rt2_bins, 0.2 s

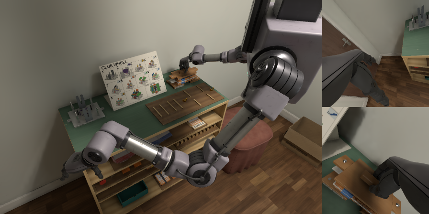R 413 -639 98, 1 -1 -100, 80 -60 1, 16, tips 15 32 124, 22 64 125, 5 63 125, -12 61 122, -31 59 110. L 592 425 257, 0 0 -100, -100 0 0, 96, tips 15 12 123, 26 -105 124, 5 -106 125, -16 -106 122, -40 -102 103. Base. Camera 216 777 954, 19 -73 -65, -96 -26 1

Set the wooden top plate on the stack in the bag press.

0 128 128 124 128 128 128 251 128 128 128 128 128 128 128 128 128 128 128 128 128 128 128 128 128 128 128 128 128 0 128 128 128 128 128 128 128 128 128 128 128 128 128 128 128 128 128 128
